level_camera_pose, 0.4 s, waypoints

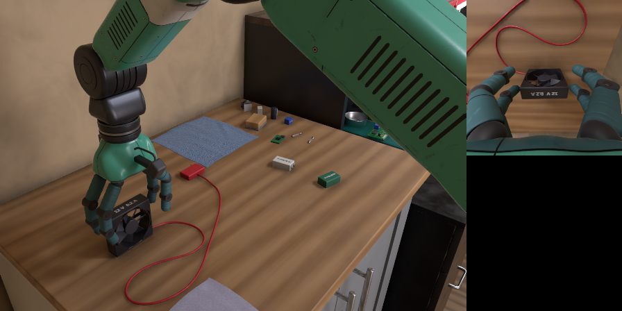R -163 428 542, 0 100 0, -64 0 -76, 91, tips 18 -54 147, 18 53 147, -18 54 147, -18 -53 146. Camera 499, 0 50 87, 100 -1 0
R459607385500600500436500424091t500500500i500500500m500500500r500500500

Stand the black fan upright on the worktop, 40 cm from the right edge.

R459608386500600500435500424089t500503500i500498500m500497500r500503500
